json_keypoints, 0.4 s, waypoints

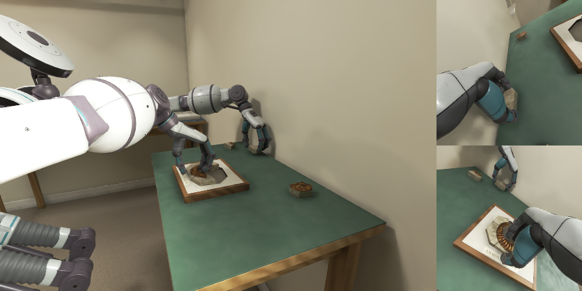R 597 -314 53, 1 -1 -100, 100 -5 1, 46, tips 22 23 153, 30 88 154, 6 90 154. L 936 -177 39, 0 -1 -100, -26 96 0, 61, tips 21 -16 153, 30 -97 154, 6 -97 155. Base. Camera 394 -943 333, 41 86 -30, 90 -43 -3
{"right": {"points": [596.5, -313.1, 173.3, 564.5, -312.3, 53.1, 630.0, -315.4, 53.6], "thumb": [21.8, 22.8, 153.0], "index": [30.3, 87.7, 154.4], "middle": [5.6, 89.8, 154.3]}, "left": {"points": [936.9, -176.4, 158.7, 925.8, -138.2, 38.5, 947.0, -215.9, 38.8], "thumb": [21.3, -16.4, 153.3], "index": [30.2, -97.3, 154.3], "middle": [5.7, -97.3, 154.6]}, "base": [0.0, 0.0, 0.000]}

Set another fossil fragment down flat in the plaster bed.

{"right": {"points": [623.7, -362.9, 201.9, 582.2, -351.2, 81.6, 666.6, -376.0, 82.3], "thumb": [21.3, 12.8, 153.0], "index": [30.3, 101.4, 154.2], "middle": [5.6, 102.1, 154.1]}, "left": {"points": [909.7, -186.5, 202.4, 894.0, -157.7, 82.3, 925.2, -216.0, 82.5], "thumb": [21.5, -27.2, 152.4], "index": [30.1, -91.0, 153.5], "middle": [5.8, -92.0, 153.6]}}
